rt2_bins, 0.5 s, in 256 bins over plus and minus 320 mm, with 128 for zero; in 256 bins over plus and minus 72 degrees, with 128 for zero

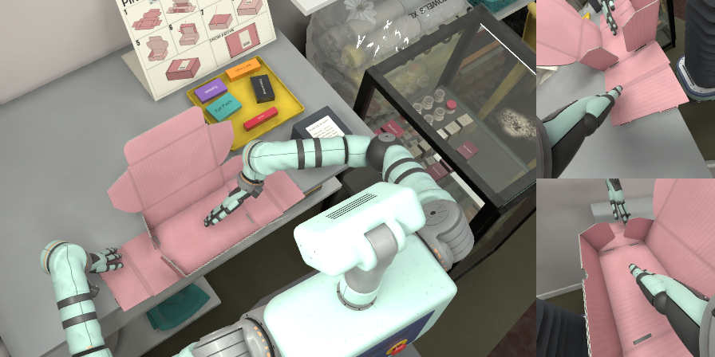R 373 19 889, -66 7 -75, 54 73 -41, 26, tips 46 88 62, 22 121 81, -1 131 82. L 420 380 872, -17 26 -95, -50 81 32, 26, tips 47 -87 63, 22 -121 81, 2 -131 84. Base. Camera -184 379 2340, 39 -30 -87, -50 -86 7

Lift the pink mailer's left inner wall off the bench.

0 128 128 127 128 128 128 223 128 128 128 128 128 128 129 128 129 86 130 133 111 117 135 178 128 128 128 128 128 129 128 128 127 128 128 128
